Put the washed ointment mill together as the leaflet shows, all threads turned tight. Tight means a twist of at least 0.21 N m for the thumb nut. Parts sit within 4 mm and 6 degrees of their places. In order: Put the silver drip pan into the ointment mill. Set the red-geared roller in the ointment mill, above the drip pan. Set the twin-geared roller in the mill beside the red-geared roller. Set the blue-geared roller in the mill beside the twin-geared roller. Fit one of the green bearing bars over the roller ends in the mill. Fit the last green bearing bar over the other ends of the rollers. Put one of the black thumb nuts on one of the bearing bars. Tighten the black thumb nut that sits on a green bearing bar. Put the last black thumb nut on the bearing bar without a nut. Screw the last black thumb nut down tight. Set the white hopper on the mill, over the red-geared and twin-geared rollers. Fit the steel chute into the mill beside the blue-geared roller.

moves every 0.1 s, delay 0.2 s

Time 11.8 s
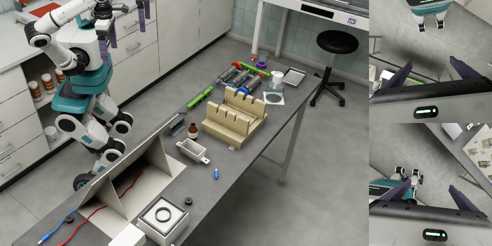C542 R423703580500600500491500400128e357671568 L454704654500600500509500600128e412668708

hold
R500498500 L500498500
R500493500e500493500 L500493500e500493500
R500486500e500485500 L500486500e500484501
R500480500e500480500 L500480500e500479500
R500475500e501478501 L500475500e501480497
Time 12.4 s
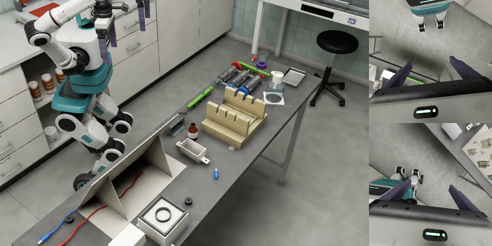C542 R423700580500600500491500400128e358670569 L454702654500600500509500600128e412667708

R500474500e502478502 L500474500e502481496
R500477500e501479501 L500477500e501481498
R500480500e500480500 L500480500e500480500
R500481500e500480500 L500481500e500480500
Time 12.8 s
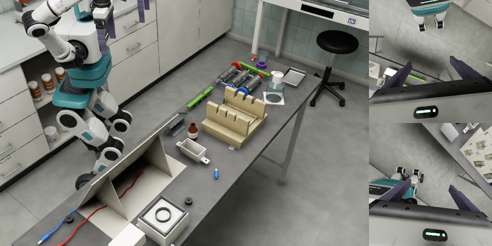C542 R423690580500600500491500400128e358660569 L454691654500600500509500600128e413658707

R500481500e500480500 L500481500e500480500
R500481500e500480500 L500481500e500480500
R500480500e500480500 L500480500e500480500
R500480500e500480499 L500480500e500480501
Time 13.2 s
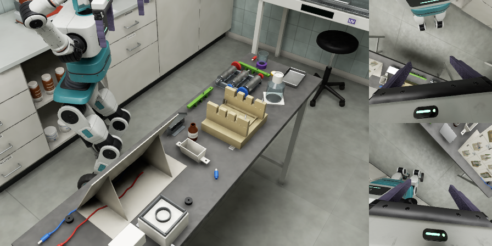C542 R423681580500600500491500400128e358652569 L454682654500600500509500600128e413650707

R500480500e500480499 L500481500e500479501
R500482500e499480499 L500482500e499479501
R500486500e498481498 L500486500e498478503
R500493500e498488498 L500492500e499485504
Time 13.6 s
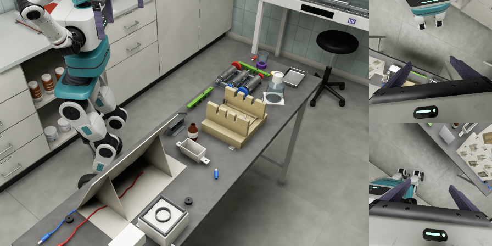C542 R423672580500600500491500400128e358643569 L454674654500600500509500600128e413641707

R500498500
hold
hold
hold
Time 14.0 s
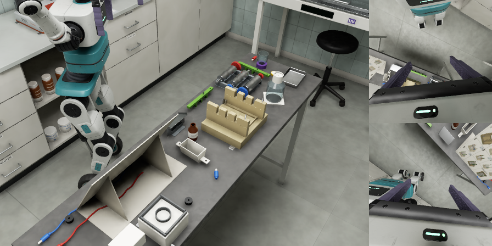C542 R423670580500600500491500400128e357638568 L454671654500600500509500600128e412634708

L500500500
L503501503
L508504509500500501500
L514508518500499502500e513501517
L520513527500499503500e519503526
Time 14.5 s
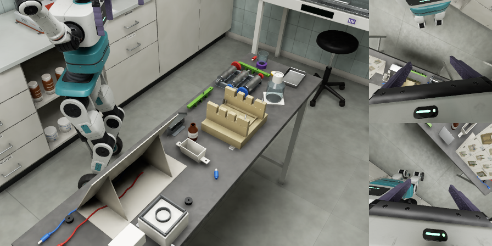C542 R422669580500600500491500400128e357638568 L455671655500600500509500600128e413635709

L525518536500499503500e522505534
L528523542501499503500e525509539
L529528546501500502500e527514543
L529533548e526519547
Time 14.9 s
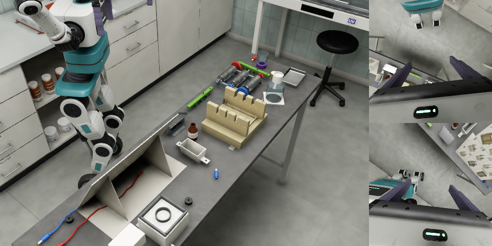C542 R423669580500600500491500400128e357638568 L464678668496600500508500600128e420636719

L528536549e523522549
L526536548500501500500e520525548
L522535545500501499500e516527545
L519534541500501497500e511527542
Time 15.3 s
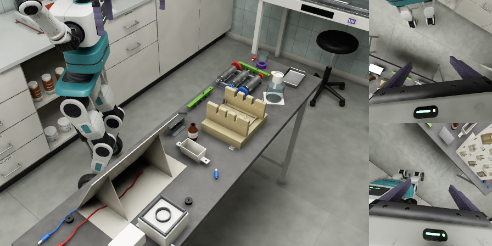C542 R423669580500600500491500400128e357638568 L477693688494600501508500600128e431644740

L515530536500501497500e506525536
L511524529500500497500e503521529
L508518522500500497500e502517521
L505511513e501511513
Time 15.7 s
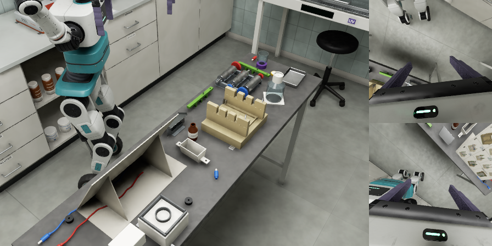C542 R423669580500600500491500400128e357638568 L485707706497600500510500600128e437655758

L502505506
hold
hold
hold
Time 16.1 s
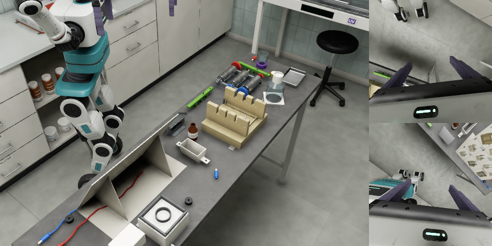C542 R423669580500600500491500400128e357638568 L487711710500600500510500600128e437660764

hold
R499500499
R498502496501501499500
R496503491502503499500
R494505487503504498500
R492507484504505498500e486512488
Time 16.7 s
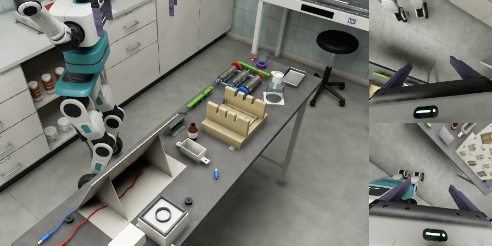C542 R422670579501600501489501401128e357638568 L487711710500600500510500600128e437660764

R490511482506505497500e484515487
R490514480507506497500e483519484
R490518479507506497500e483524481
R490522480508505497500e484528479
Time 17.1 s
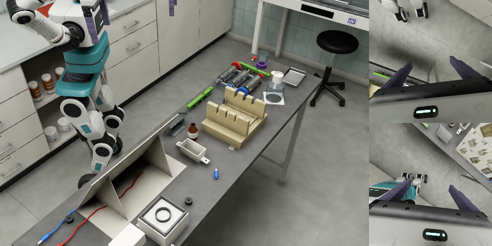C542 R418674572505600508482509402128e351644563 L487711710500600500510500600128e437660764

R492526482509504498500e486532478
R494529485510504498500e489535477
R498533490511502498500e492539477
R502536496511500499500e498541477
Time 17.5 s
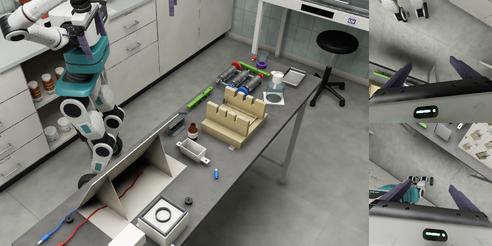C542 R414684563510597521475523406128e344656553 L487711710500600500510500600128e437660764

R506538502510498499500e504542478
R510537509510495499500e510542480
R514535516509493500500e518542481
R517533523507491500500e525539483
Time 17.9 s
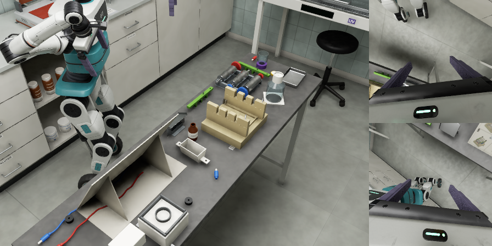C542 R416700562513592537477539411128e342674543 L487711710500600500510500600128e437660764

R519530530505489499500e529535486
R519526535504487499500e536531488
R519521539501485499500e542525492
R518518541499484499500e544519495
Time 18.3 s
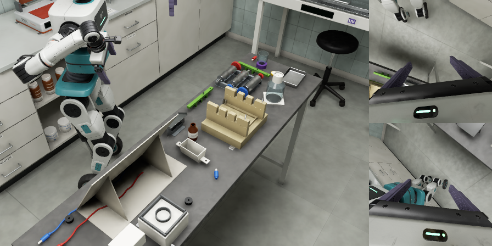C542 R423714573507587548491549413128e352691536 L487711710500600500510500600128e437660764

R515515542497484498500e544511499 Le500500500
R511511542495484497500e543503503
R508509542492484496500e545495505 Le500500500
R506509537490485496500e541489508
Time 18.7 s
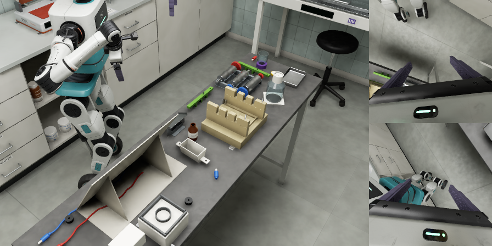C542 R431721590498588547512547412128e371700533 L487711710500600500510500600128e437660764

R504507531490486496500e536485509
R501506526490487496500e532481511
R500507522489488496500e528479512
R500506518489490495500e524480512
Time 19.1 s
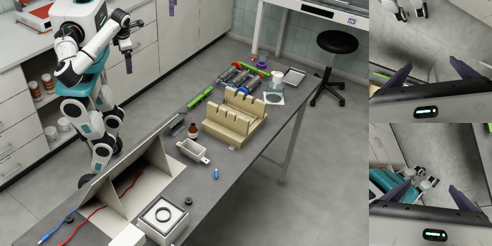C542 R433725606493595531535531412128e390696536 L487711710500600500510500600128e437660764

R499505513489491496500e520480512
R498505509490492496500e515479512
R499504506491494496500e512483510
R499503505493495497500e509485509
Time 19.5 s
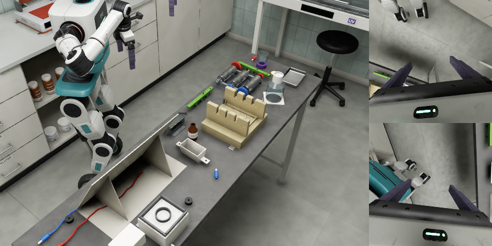C542 R433728613495599513550513414128e401687542 L487711710500600500510500600128e437660764

R500503503494496498500e507487508
R500502501495497498500
hold
hold
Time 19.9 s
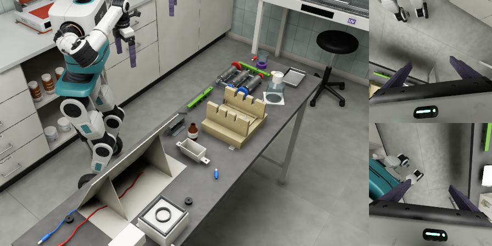C542 R433729615499600502556502417128e405680546 L487711710500600500510500600128e437660764

R500500500500500500500
B503500498
B510500493
B519500485
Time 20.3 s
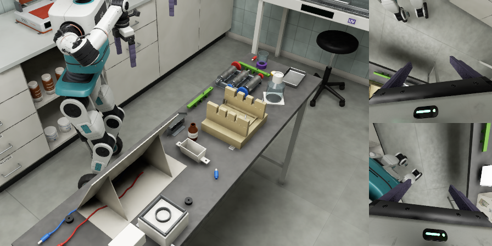C542 R433729615500600500557500418128e406679547 L487711710500600500510500600128e437660764

B529499478
R501501499 L502501499 B539499471
B547499465
B553498460
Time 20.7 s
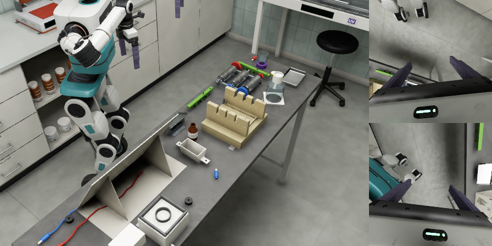C542 R439729610500600500552500415128e409679544 L498711703500600500515500599128e449660760

L501500499 B559497456
B563497453
B566497451
B567497449
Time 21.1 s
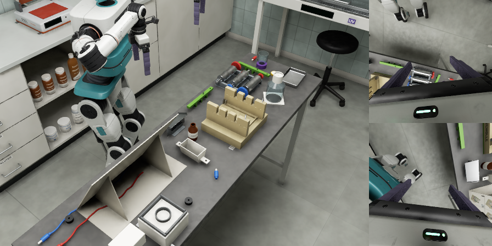C542 R454729597500600500541500409128e416679536 L525711681500600500527500596128e481660746

B568497449
B566497450
B563497452
B559498456
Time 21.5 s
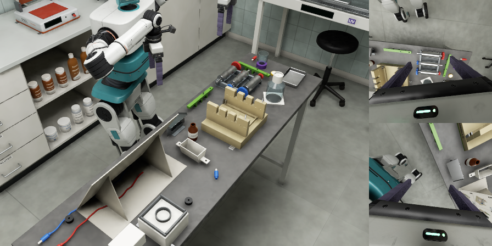C542 R471729579500600500527500404128e423679524 L554711651499600500542500591128e520660722

B554498460
B547498465
B539499470
B531499477
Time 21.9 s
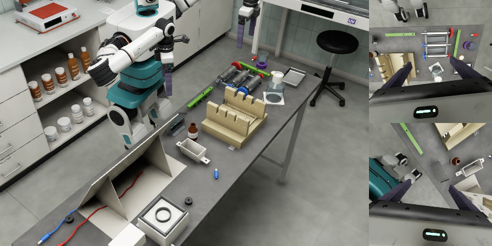C542 R483729561500600500514500401128e428679513 L574711622499600500553500585128e551660695

B522500484
R500500501 L500500502 B512500491
hold
hold
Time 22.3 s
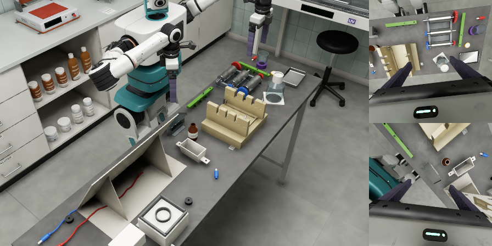C542 R488730552500600500508500400128e430679507 L583711607499600500559500581128e566660679

hold
hold
hold
R497500495500502500500 L504502502500496500460
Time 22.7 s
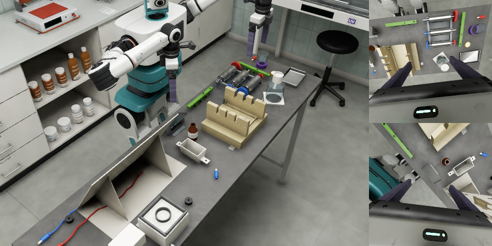C542 R488729552500600500507500400128e431679506 L583711607500600500559500581128e567660679

R494500488500505500500 L509505506500491500460
R490500479500510500500 L516509509500482500460
R487500472500515500500 L521512511500474500460
R484500466500520500500 L524514513500468500460
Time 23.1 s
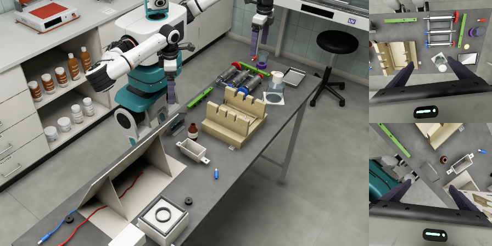C542 R486729549500600500502500400128e428680506 L586712609500600500550500586103e568661679

R482500463500524500500 L524514513500464500460e501503507
R483500465499522500500 L523513512500462500460e500501505
R485499470499518501500 L522512512500461500460e501502504
R489499477499512501500 L521511512500461500475e501502504
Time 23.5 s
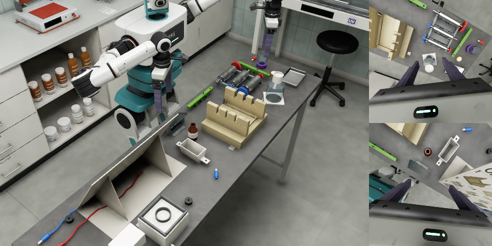C542 R479730534501600501471501404128e414686506 L596718614499600500502500600067e569663683

R493500485500506500500 L520511511501461499500
R496501493500502500500 L520511510501460499500
L519511510500460500500
L520511511500460500500
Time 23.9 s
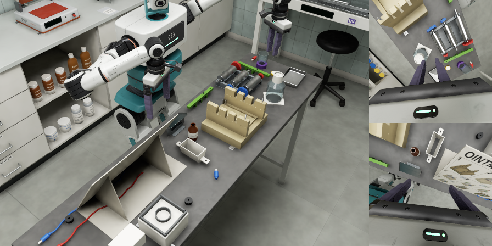C542 R474729525500600501457501410128e407690508 L605723619500600500446499584032e569664684

L520511511500460499500
L519511510500460499500
L519511511500460500500
L520513511500460500500
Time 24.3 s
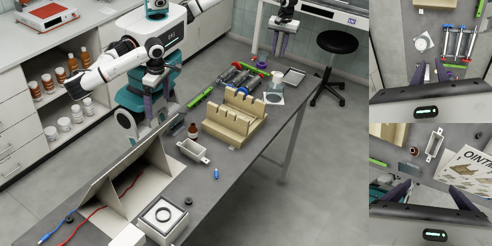C542 R474730525500600500457500410128e407690508 L614728623500600500407500538032e570666684

L521514511500461499500
L521514511500462499500e507515500
L522516512500462500500
L523521513500462500500
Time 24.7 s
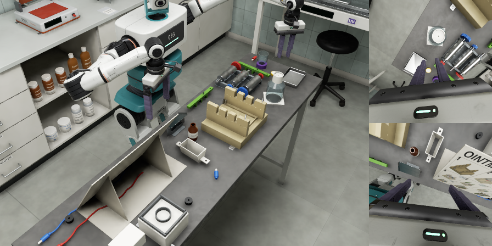C542 R474730525500600500457500410128e407690508 L623734628500600500402500479032e572669684

R500499499 L524524512500465499500
L523528512500470499500
R500500500 L520531511500476500500e507521495
L513529507500486500500e506519498
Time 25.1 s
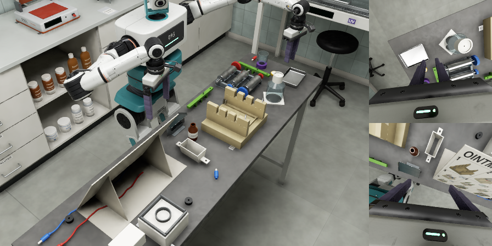C542 R474729525500600500457500410128e407690508 L633743633500600500427500431032e575676682

L507523504501494499500
L503516501500498499500
L501511501
L501506500
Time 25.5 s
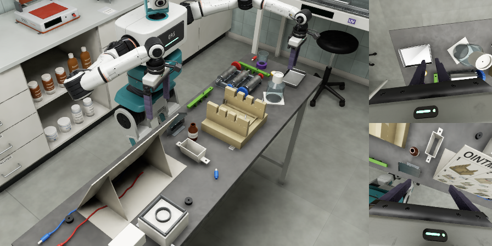C542 R474729525500600500457500410128e407690508 L638755636500600500442500419032e577683680

L500503500
hold
hold
hold
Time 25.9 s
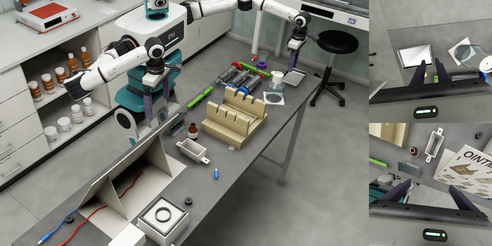C542 R474729525500600500457500410128e406690508 L638757636500600500442500419032e577685681

L499507500
L499515499
L499526498
L498534498
L498537499
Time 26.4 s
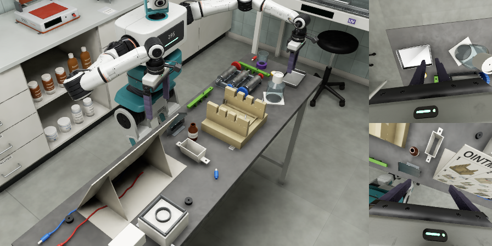C542 R474729525500600500457500410128e406690508 L638760636500600500442500419032e578686681

L500534500
L500525500
L500516500
L500510500
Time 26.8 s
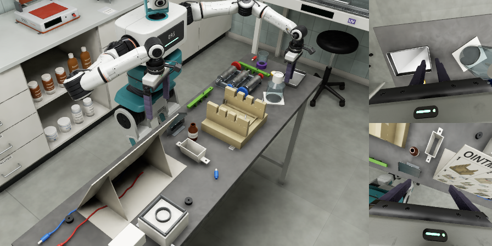C542 R474729525500600500457500410128e406690508 L637775636500600500442500419032e579692680

L500509500
hold
hold
L500499500500499500468
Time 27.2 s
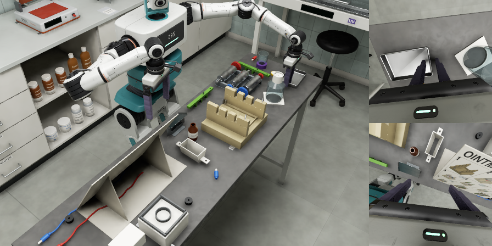C542 R474729525500600500457500410128e406690508 L637781636500600500442500419032e579695680

L500500500
hold
hold
hold
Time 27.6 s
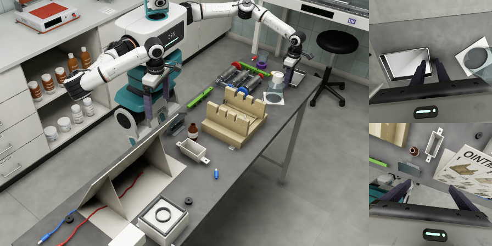C542 R474729525500600500457500410128e406690508 L637781636500600500442500418032e579695680

hold
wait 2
L500492500
L500482500
L500468500
